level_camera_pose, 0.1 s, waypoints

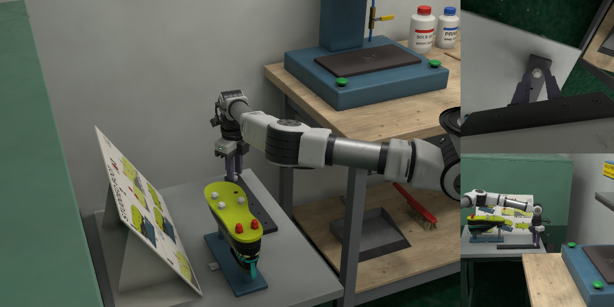R -18 896 1398, 0 100 1, 64 0 77, 26. Base. Camera 1717, -2 51 86, 100 3 0
R495724599500600501564500577026 B500500500

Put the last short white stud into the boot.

R495727599500600501564500577026
